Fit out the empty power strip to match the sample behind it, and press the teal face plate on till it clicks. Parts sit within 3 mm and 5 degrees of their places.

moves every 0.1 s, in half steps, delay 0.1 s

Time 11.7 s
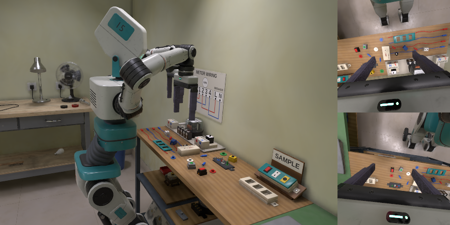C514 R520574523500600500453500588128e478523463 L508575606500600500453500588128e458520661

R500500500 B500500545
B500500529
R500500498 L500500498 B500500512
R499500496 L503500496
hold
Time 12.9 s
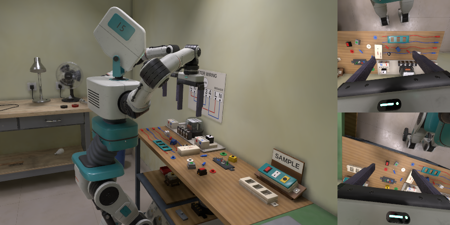C514 R524574532500600500445500583128e488524468 L505575613500600500445500583128e450520663

R511512488502520500500
R518520483502528500500e505522487
R522528480504536499500e506534481
R525538477506546501500e504540478
R528544475505552503500e506544479
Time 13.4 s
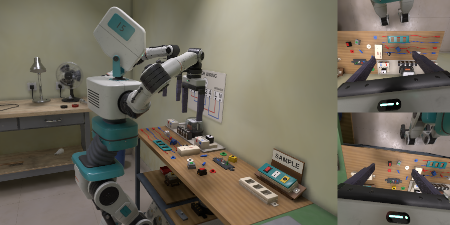C514 R528579528500600503468497595128e489531464 L505575614500600500445500583128e450520663

R530552475504556503500e510548480
R529560479503558505500e514554480
R526566485503560505500e517556485
R524570491501560506500e522556490
R523572499499558506500e527556495
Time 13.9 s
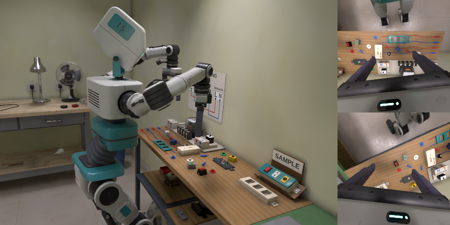C514 R536595523498600508523493597128e493546459 L505575613500600500445500583128e450520663

R521572506497556505500e531556498
R518570512495554505500e534552503
R517568516495550503500e535546509
R514562519494544501500e531540508
R512554521494540501500e532532513
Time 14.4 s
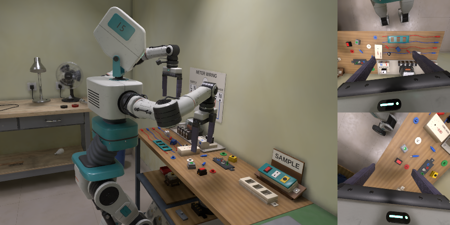C514 R541615525497600506568498573128e502559461 L505575613500600500445500583128e450520663

R510546522494536499500e532526515
R510538520495530497500e528522514
R509532518495524497500e524516513
R505524513496518497500e520510512
R504516509498512498500e511506506
